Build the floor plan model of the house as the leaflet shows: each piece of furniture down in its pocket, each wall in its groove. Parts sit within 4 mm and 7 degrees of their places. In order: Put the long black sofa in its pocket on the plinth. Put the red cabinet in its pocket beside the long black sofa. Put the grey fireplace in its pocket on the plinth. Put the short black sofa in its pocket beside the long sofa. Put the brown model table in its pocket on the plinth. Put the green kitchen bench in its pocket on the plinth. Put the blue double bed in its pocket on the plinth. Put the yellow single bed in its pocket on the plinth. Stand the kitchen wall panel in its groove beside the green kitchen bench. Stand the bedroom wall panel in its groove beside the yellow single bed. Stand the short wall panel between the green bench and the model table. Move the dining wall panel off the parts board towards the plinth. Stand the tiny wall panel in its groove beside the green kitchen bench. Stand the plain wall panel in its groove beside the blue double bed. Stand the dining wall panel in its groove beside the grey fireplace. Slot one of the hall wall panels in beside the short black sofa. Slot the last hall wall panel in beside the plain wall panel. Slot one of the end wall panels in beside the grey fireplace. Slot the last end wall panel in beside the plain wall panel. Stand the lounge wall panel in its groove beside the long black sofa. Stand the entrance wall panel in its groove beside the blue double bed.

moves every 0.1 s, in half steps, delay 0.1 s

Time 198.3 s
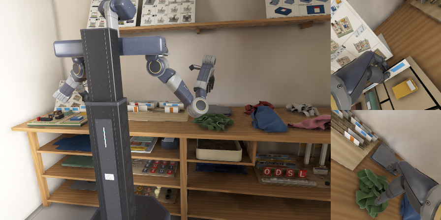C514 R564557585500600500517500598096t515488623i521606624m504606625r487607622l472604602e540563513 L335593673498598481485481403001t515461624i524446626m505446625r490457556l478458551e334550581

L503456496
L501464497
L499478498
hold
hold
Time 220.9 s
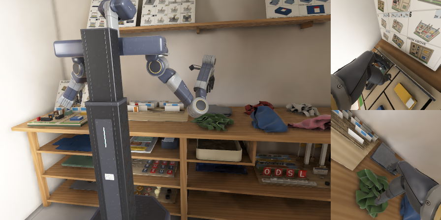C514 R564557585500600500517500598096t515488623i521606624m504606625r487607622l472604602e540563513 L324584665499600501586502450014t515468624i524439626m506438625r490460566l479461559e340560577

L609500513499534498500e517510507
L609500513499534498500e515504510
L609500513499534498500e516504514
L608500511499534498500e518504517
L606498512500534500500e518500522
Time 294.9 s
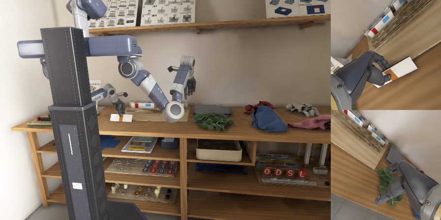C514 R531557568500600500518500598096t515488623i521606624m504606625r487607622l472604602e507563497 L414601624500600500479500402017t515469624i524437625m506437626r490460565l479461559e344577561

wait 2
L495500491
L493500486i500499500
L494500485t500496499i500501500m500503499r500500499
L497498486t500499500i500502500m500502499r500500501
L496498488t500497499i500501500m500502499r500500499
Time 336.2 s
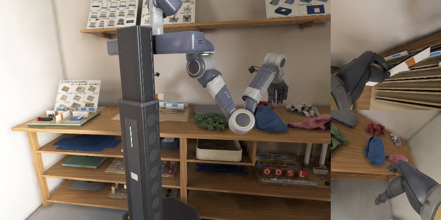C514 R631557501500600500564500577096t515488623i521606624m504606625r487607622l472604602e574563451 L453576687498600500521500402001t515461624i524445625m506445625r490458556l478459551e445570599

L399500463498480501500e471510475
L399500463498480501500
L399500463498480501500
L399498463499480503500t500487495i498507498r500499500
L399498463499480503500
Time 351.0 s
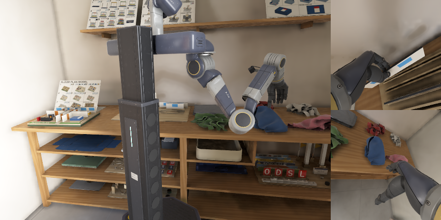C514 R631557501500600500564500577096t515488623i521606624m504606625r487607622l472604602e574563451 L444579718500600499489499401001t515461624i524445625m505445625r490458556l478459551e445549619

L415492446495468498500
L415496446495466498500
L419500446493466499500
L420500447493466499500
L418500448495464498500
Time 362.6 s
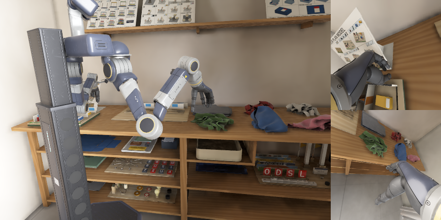C514 R539557494500600500565500576096t515488623i521606624m504606625r487607622l472604602e482563444 L358584679499600501526501403014t515468625i523438625m507439626r490460566l479461559e356574587

L601500533500534500500
L601500533499532498500
L598500532499528498500
L591506526502526499500e517478532
L578512524502526499500
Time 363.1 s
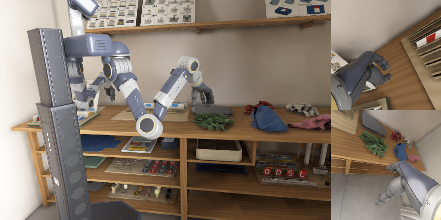C514 R539557494500600500565500576096t515488623i521606624m504606625r487607622l472604602e482563444 L387585688499600499495499400014t515468625i523438625m507439626r490460566l479461559e362568597

L546514514502520499500
L519510506502514499500
L503506501
hold
L496500497499500498500
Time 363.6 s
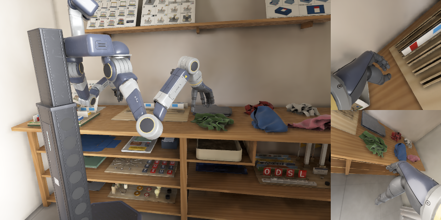C514 R539557494500600500565500576096t515488623i521606624m504606625r487607622l472604602e482563444 L399588692499600500479500402014t515468625i523438625m507439626r490460566l479461559e364565600

hold
L497498499500500500500
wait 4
L497500499
hold
hold
hold
B501498500
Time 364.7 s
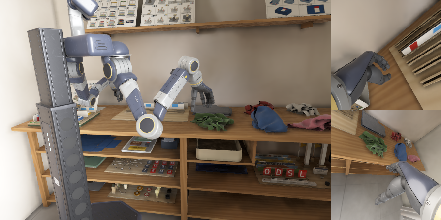C514 R539557494500600500565500576096t515488623i521606624m504606625r487607622l472604602e482563444 L398588692500600500478500402014t515468625i523438625m507439626r490460566l479461559e363565600

B506494500
B512488500
B518481500
B524474500
B529469500
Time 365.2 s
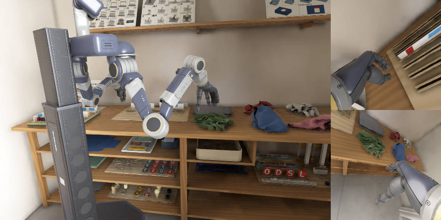C514 R547557495500600500565500576096t515488623i521606624m504606625r487607622l472604602e489563445 L407588692500600500478500402014t515468625i523438625m507439626r490460566l479461559e370565601

B533464500
B537460499
B541456499
B544454500
B545452500
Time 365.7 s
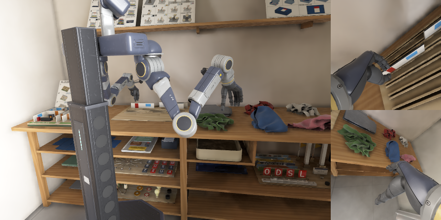C514 R578557496500600500565500576096t515488623i521606624m504606625r487607622l472604602e518563446 L437588694500600500478500402014t515468625i523438625m507439626r490460566l479461559e399565602

B546451500
B546451500
B545452499
B543453499
B541456500
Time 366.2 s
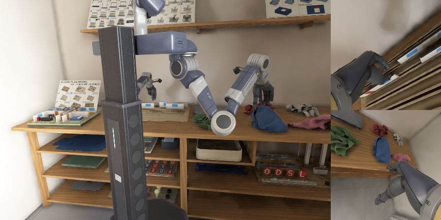C514 R615557497500600500565500576096t515488623i521606624m504606625r487607622l472604602e555563448 L475588695500600500478500402014t515468625i523438625m507439626r490460566l479461559e436565604

B538460500
B534464500
B529468500
B524474500
B519480499
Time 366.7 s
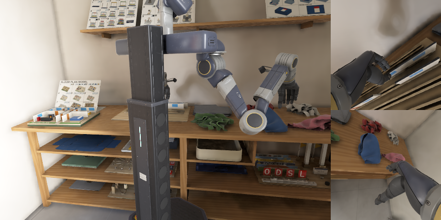C514 R646557498499600500565500576096t515488623i521606624m504606625r487607622l472604602e588563449 L505588696499600500478500402014t515468625i523438625m507439626r490460566l479461559e470566605

B513486499
B506493500
hold
hold
hold
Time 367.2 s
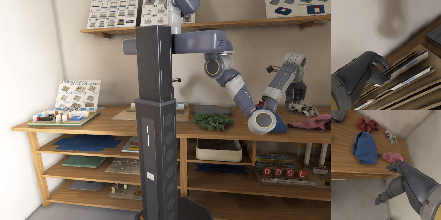C514 R650557498500600500565500576096t515488623i521606624m504606625r487607622l472604602e593563449 L510588697500600500478500402014t515468625i523438625m507439626r490460566l479461559e475566605

hold
hold
hold
hold
hold
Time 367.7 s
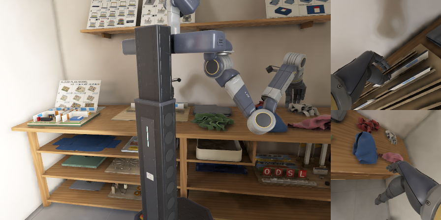C514 R650557498500600500565500576096t515488623i521606624m504606625r487607622l472604602e593563449 L510588697500600500478500402014t515468625i523438625m507439626r490460566l479461559e475565605

hold
hold
L492518502500498500500
L486536503500496500500
L489540501
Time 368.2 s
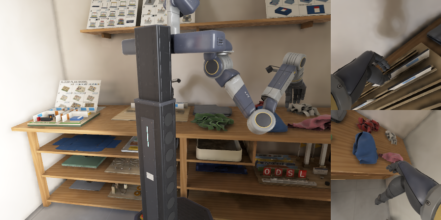C514 R650557498500600500565500576096t515488623i521606624m504606625r487607622l472604602e593563449 L509592697499600500479500402014t515468625i523438625m507439626r490460566l479461559e475566604

L496534500
L499528498
L500518500502500499500
L499510498
L499502498
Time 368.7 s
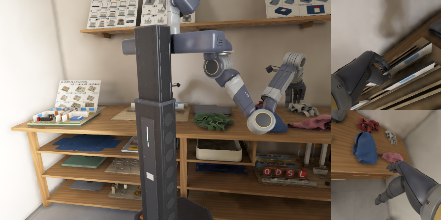C514 R650557498500600500565500576096t515488623i521606624m504606625r487607622l472604602e593563449 L509599697500600500480500402014t515468625i523438625m507439626r490460566l479461559e475568602

hold
Lt500495500i500504500m500505500
Lt500494500i500505500m500506500
Li500505500m500506500
Lt500495500i500506500m500506500
Lt500499500i500506500m500501500
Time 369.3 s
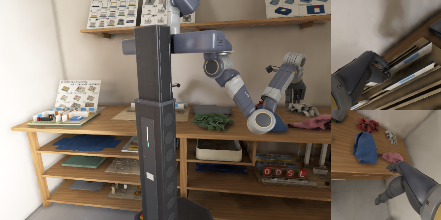C514 R650557498500600500565500576096t515488623i521606624m504606625r487607622l472604602e593563449 L509599697500600500480500402005t515463625i523443626m507444626r490460566l479461559e475568602

Li500506500m500501499
Lt501490497i499503498m499505497r500500499
Lt502482494i498505497m499509496r500500497l500500498
Lt502477490i498508495m499510495l501500497
Lt502479491r500500497
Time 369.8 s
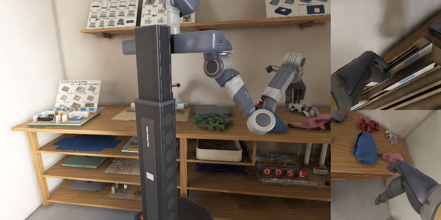C514 R650557498500600500565500576096t515488623i521606624m504606625r487607622l472604602e593563449 L509599697500600500480500402001t515462625i523445626m507446626r490460564l479461558e475568602

Lt502479492i498510496m499511495r500500497l501499497
Lt502480492
Lr500500497l500500498
L497496499r500499497l500500498
L497482499
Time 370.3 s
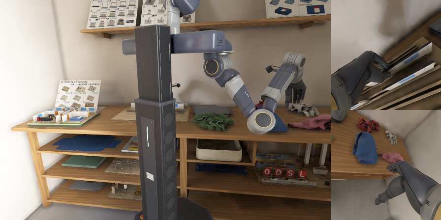C514 R650557498500600500565500576096t515488623i521606624m504606625r487607622l472604602e593563449 L509599697500600500480500402001t515462624i523446625m507446626r490460560l479460554e475568602

L499464498r500499497l500499498
L499436498
L495414498500498500500
L471414493502488499500r500499499l500499499
L443432487502478499500
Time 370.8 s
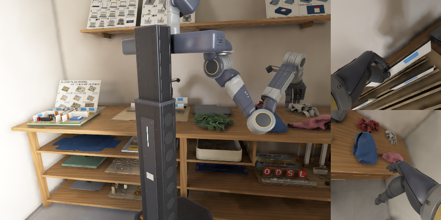C514 R650557498500600500565500576096t515488623i521606624m504606625r487607622l472604602e593563449 L508586697500600501480501402001t515462624i523446625m507446626r490459557l478460552e475565606

L415458484502476499500
L400482483502478499500r499499499
L392496480503476501500e466516475
L393498477503474501500
L395500477504472500500
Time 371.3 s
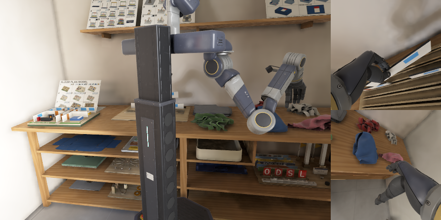C514 R650557498500600500565500576096t515488623i521606624m504606625r487607622l472604602e593563449 L485576693500600503502503400001t515462624i523446625m507446626r490458556l478459551e468567602

L397500476504472500500
L395498472503472501500
L395498469503472501500
L395500469504472503500
L396500467504472503500
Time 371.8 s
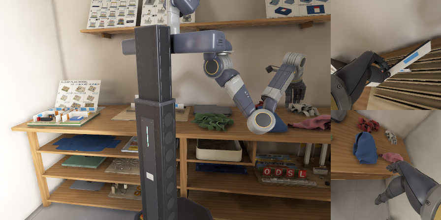C514 R650557498500600500565500576096t515488623i521606624m504606625r487607622l472604602e593563449 L456576686499600507529507405001t515462624i523446625m507446626r489458556l478459551e463571595

L399498463504470503500
L400498460504470503500e483506480
L401498458504472503500e481504481
L401500455504472503500e486504482
L405500453504470503500e489504483
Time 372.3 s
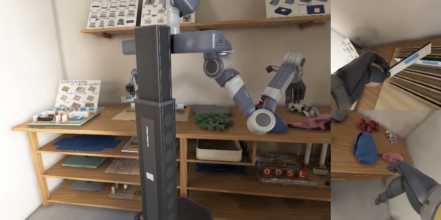C514 R650557498500600500565500576096t515488623i521606624m504606625r487607622l472604602e593563449 L427576677494599509554511417001t515462624i523446625m507446626r489458556l478459551e459574589

L406500450502470504500
L406498446502472504500
L408498442504472503500
L410500441502472504500m498512494r500499500
L412500440502472504500
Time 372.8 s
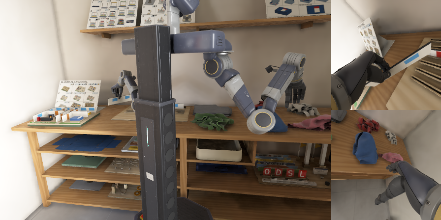C514 R650557499500600500565500576096t515488623i521606624m504606625r487607622l472604602e593563449 L401576662489599510575515435001t515462624i523446625m507446626r489458556l478459551e456574585

L413498438502470504500
L413498435502470504500
L413500435502472504500e478496489
L415500434502472504500
L417500433502474504500
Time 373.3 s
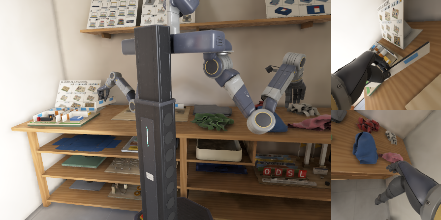C514 R650557499500600500565500576096t515488623i521606624m504606625r487607622l472604602e593563449 L376576645484598508589518459001t515462624i523446625m506447626r490457556l478459551e451574583

L419500432500478504500
L422508435500478504500e488494504
L433518443502478504500e494496506
L458522463502482504500
L482520483499486503500
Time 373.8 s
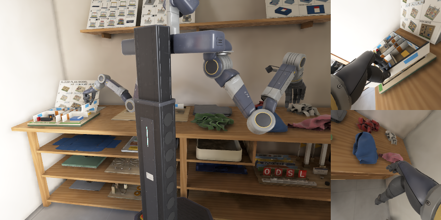C514 R650557498500600500565500576096t515488623i521606624m504606625r487607622l472604602e593563449 L354579628480598505596521480001t515462624i523446625m506447626r490457556l478459551e447572583

L494512494t501480492
hold
L500498500501500502500
hold
hold
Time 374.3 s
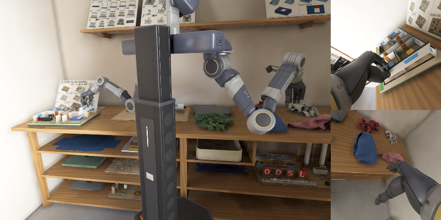C514 R650557498500600500565500576096t515488623i521606624m504606625r487607622l472604602e593563449 L351581626478597503596523486001t515462624i523446625m506447626r490457556l478459551e447572582

hold
L501500497
L499500503503502501500
L499502512505508504500
L500504513506510506500
L501506506
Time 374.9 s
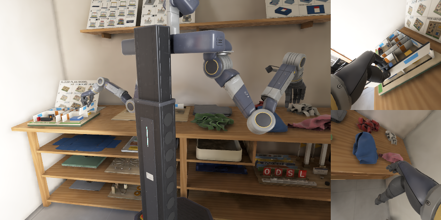C514 R650557498500600500565500576096t515488623i521606624m504606625r487607622l472604602e593563449 L351582628475597507595526482001t515462624i523446625m506447626r490457556l478459551e448573581

L500510500
L500514500
L496524502
L492540502
L488544504
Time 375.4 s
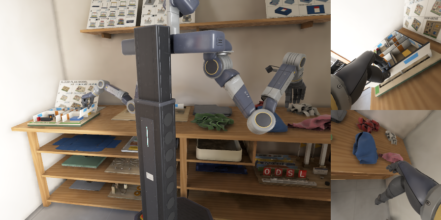C514 R650557498500600500565500576096t515488623i521606624m504606625r487607622l472604602e593563449 L351587629475597507595526482001t515462624i523446625m506447626r490457556l478459551e449574581

L487540505
L490530503
L496518500t500480493
L500510500
L504506498
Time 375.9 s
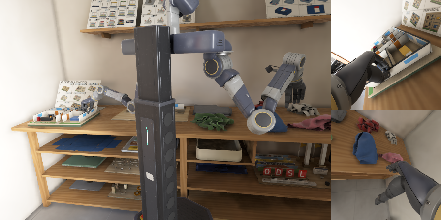C514 R650557498500600500565500576096t515488623i521606624m504606625r487607622l472604602e593563449 L349595630475597507595526482001t514462625i523446625m506447626r490457556l478459551e450574580

L505506497
L506506499
L506506499
L508506498501500497500
L502504499500500491500
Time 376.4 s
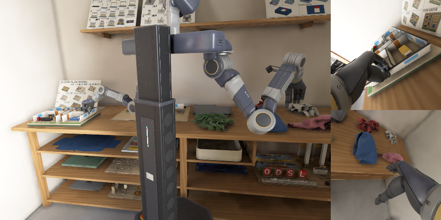C514 R650557498500600500565500576096t515488623i521606624m504606625r487607622l472604602e593563449 L350596629475596508595526482001t514462625i523446625m506447626r490457556l478459551e451575580

L489502501497500481500i499508497
L482502500496500475500
L479504502497500472500
L481504503498500479500
L488506502498500488500
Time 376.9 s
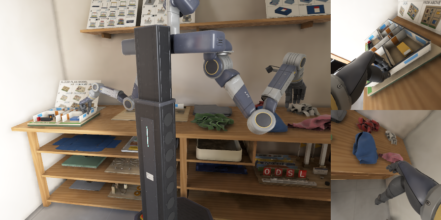C514 R650557498500600500565500576096t515488623i521606624m504606625r487607622l472604602e593563449 L348597630494600505598507482001t514463625i523446625m506447626r490457556l478459551e443569584

L494502501
L498502501
hold
hold
hold
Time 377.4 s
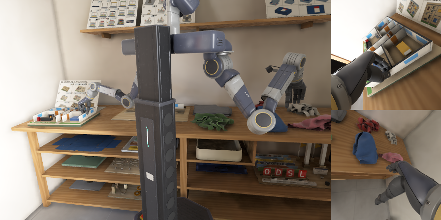C514 R650557498500600500565500576096t515488623i521606624m504606625r487607622l472604602e593563449 L347597630497600504598503482001t514462625i524446625m506447626r490457556l478459551e440566586

L501502502t501484495i499506498m500508496
Lt500495498i500502499m500503498
Lt500501500i500499500m500499500
Lt500502500i500498500m499498500
Lt500503500i500497500m499497500
Lt500504500i500496500m500496500
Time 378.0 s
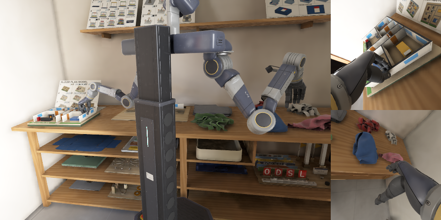C514 R650557498500600500565500576096t515488623i521606624m504606625r487607622l472604602e593563449 L347597630497600504598503482004t514464625i524445626m506446626r490457556l478459551e440566586

Li500495500m500494500r500502503l500501501
Lr500501503l501502505
Lt501500499i500498500m501497500r500502507l500501504
Lr500500504
L499496498r500500504l500500502
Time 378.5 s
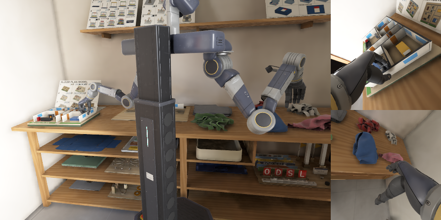C514 R650557498500600500565500576096t515488623i521606624m504606625r487607622l472604602e593563449 L347597631497600504598503482014t514468625i524439625m506439626r490459560l478460555e440566586

L499484498r500500502
L501468502500502500500r500500502l501500502
L516448517500510500500r500500502
L533438532500520500500l501500502
L554454551499522498500r500501501
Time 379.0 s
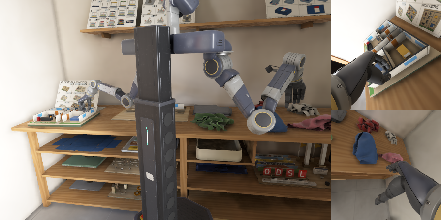C514 R650557498500600500565500576096t515488623i521606624m504606625r487607622l472604602e593563449 L348591632497600504598504479013t515467624i524439625m507439626r490459565l478460558e439565587

L570476567499520498500r500501501
L576490575499520498500l500501501e524508510
L579498576499522498500
L580500573500524500500
L580500571500526500500
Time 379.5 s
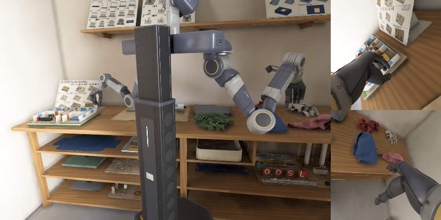C514 R650557499500600500565500576096t515488623i521606624m504606625r487607622l472604602e593563449 L367584651499600504591503459013t515467624i524439625m507439626r490460566l478461560e444566591

L581500568499526498500
L585500566499526498500
L588498564500526500500
L589498561500526500500
L591500556500526500500
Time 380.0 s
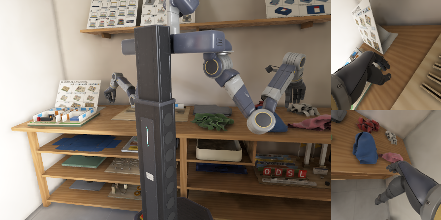C514 R650557499500600500565500576096t515488623i521606624m504606625r487607622l472604602e593563449 L391584670499600503578502437013t515467624i524439625m507439626r490460566l478461560e452568595

L592500551500528500500
L597498546499528498500e516502505
L599498542499528498500
L601500537500528500500
L604500529500528500500
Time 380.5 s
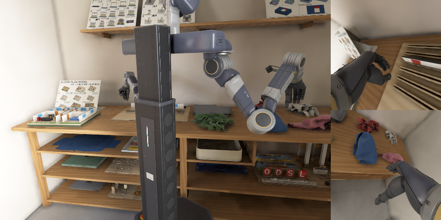C514 R650557499500600500565500576096t515488623i521606624m504606625r487607622l472604602e593563449 L418584684500600502559502419013t515467624i524439625m507439626r490460566l478461560e458568597

L605500523500526500500
L605498519500526500500
L607498514499528498500
L608500508499528498500
L607500502500526500500
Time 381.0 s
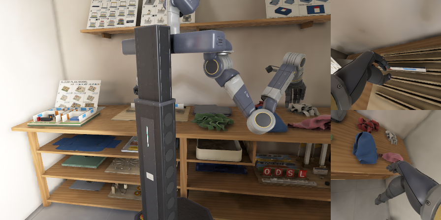C514 R650557498500600500565500576096t515488623i521606624m504606625r487607622l472604602e593563449 L448584691500600502535502406013t515467624i524439625m507439626r490460566l478461560e465570598

L607498497500526500500
L608500495497526499500
L607500493498526501500
L607498489500526500500
L607498484499526498500e516502501
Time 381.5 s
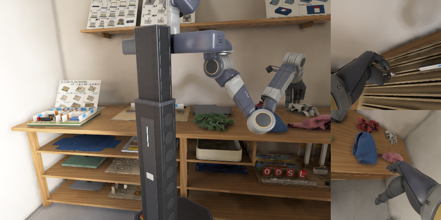C514 R650557498500600500565500576096t515488623i521606624m504606625r487607622l472604602e593563449 L479584690500600501511501401013t515467624i524439625m507439626r490460566l478461560e472571597

L607500484500522500500e517500502
L604500483500520500500
L602506482499520498500
L591510484499518498500
L560514489500516500500
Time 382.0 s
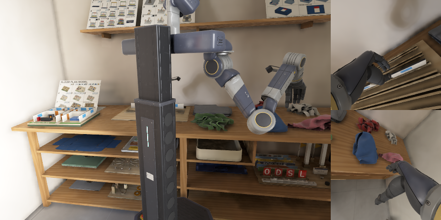C514 R650557498500600500565500576096t515488623i521606624m504606625r487607622l472604602e593563449 L508585686500600500489500401013t515467624i524439625m507439626r490460566l478461560e478571598

L527514495500514500500
L507510496
hold
hold
hold
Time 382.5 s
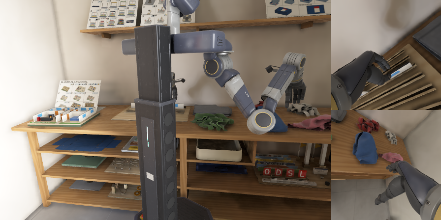C514 R650557498500600500565500576096t515488623i521606624m504606625r487607622l472604602e593563449 L517588684500600500480500402013t515467624i524439625m507439626r490460566l478461560e480572597

L498518501
L499538503
L499542503
L498536501502500499500
L497526499
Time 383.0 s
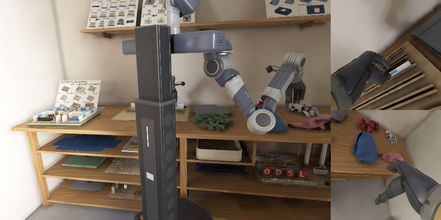C514 R650557498500600500565500576096t515488623i521606624m504606625r487607622l472604602e593563449 L517595685500600500480500402013t515467624i524439625m507439626r490460566l478461560e480573595

L497520499
hold
L499502498
Lt500496500i500504500m500505500
Li500505500m500506500
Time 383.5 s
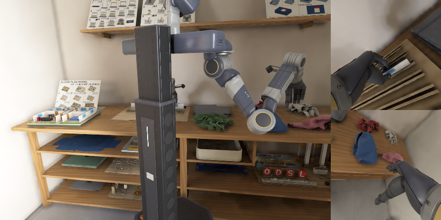C514 R650557498500600500565500576096t515488623i521606624m504606625r487607622l472604602e593563449 L517599685500600500480500402013t515467624i524439625m507439626r490460566l478461560e480574593

Lt500496500i500505500m500506499
Lt500496500i500506500m500506499
Lt500496500i500506500m500506500
Lt500497499i499502499m499501499
Lt501489496i498504497m499503497r500500498l501499498
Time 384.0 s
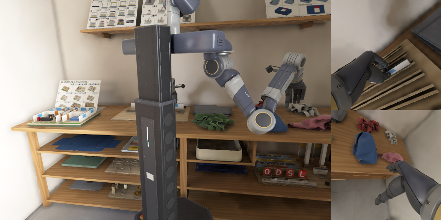C514 R650557498500600500565500576096t515488623i521606624m504606625r487607622l472604602e593563449 L517599685500600501480501402003t515464625i524446626m507447626r490460566l478461560e480574593

Lt502482493i498506497m499506496r500500497
Lt502481492i498508496m499508495l501500497
Lt502482493i498509496m499509495r500500497l501500497
Li498510496r500500497
Lm500509496r500500497l500500498
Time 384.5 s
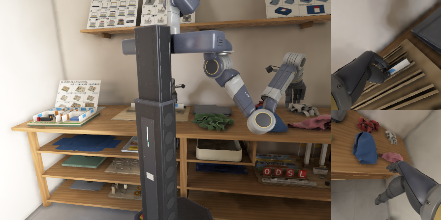C514 R650557498500600500565500576096t515488623i521606624m504606625r487607622l472604602e593563449 L517599685500600500480500402001t515462624i523446625m506446625r490460562l479461556e480574593

Lr500500497l500500498
L499496498
L499484498r500499497l500499498
L498468501
L497442499
